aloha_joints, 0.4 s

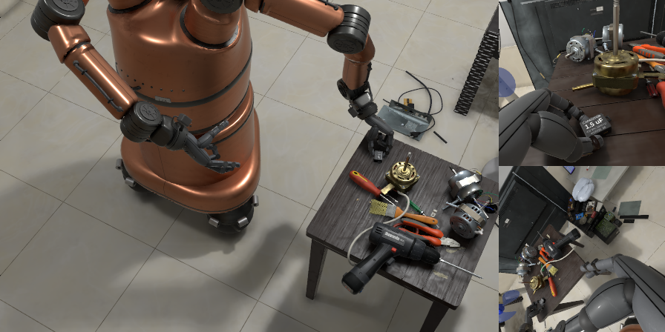R joints -17 85 37 72 -5 37 39, 318 343 348, -85 49 -21, 47 49 -74, 81, tips 12 -11 103, 20 89 104, 5 89 105, -8 34 55. L joints 108 85 -12 77 -44 -65 68, -79 602 11, 60 19 -77, 30 -95 0, 11, tips 14 -22 104, 14 -55 105, 5 -38 52, -8 -36 46. Torso joints 7. Camera 1039 821 1460, -50 -30 -81, -48 88 -2
[1.876, 1.490, -0.215, 1.339, -0.765, -1.132, 1.191, 0.14, 0.014, -0.022, 0.104, 0.014, -0.055, 0.105, 0.005, -0.038, 0.052, -0.008, -0.036, 0.046, -0.289, 1.488, 0.648, 1.258, -0.083, 0.640, 0.681, 1.00, 0.012, -0.011, 0.103, 0.020, 0.089, 0.104, 0.005, 0.089, 0.105, -0.008, 0.034, 0.055, 0.007]

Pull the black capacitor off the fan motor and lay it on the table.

[1.873, 1.491, -0.216, 1.338, -0.763, -1.122, 1.190, 0.45, 0.013, -0.005, 0.104, 0.013, -0.075, 0.105, 0.005, -0.036, 0.058, -0.008, -0.034, 0.052, -0.290, 1.488, 0.648, 1.257, -0.083, 0.641, 0.682, 1.00, 0.012, -0.011, 0.103, 0.020, 0.089, 0.105, 0.005, 0.090, 0.105, -0.008, 0.034, 0.056, 0.007]
